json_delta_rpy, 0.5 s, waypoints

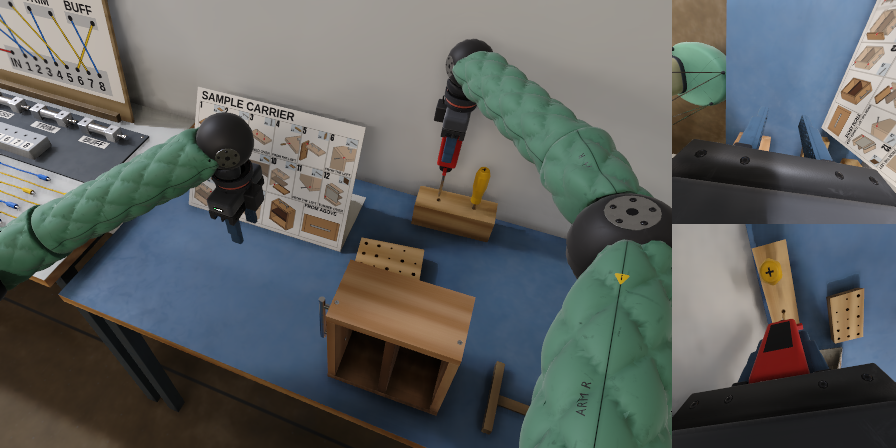R 1054 -57 230, 0 1 -100, -100 -8 0, 42. L 692 250 230, 0 0 -100, 100 0 0, 44. Base. Camera 213 -130 931, 60 24 -76, 37 -93 0

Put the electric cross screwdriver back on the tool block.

{"right": {"position": {"x": -0.5, "y": -0.1, "z": -52.2}, "rotation": {"roll": 0.1, "pitch": -0.1, "yaw": 0.0}, "grip": 0.29}, "left": {"position": {"x": -0.3, "y": -0.6, "z": 0.3}}}
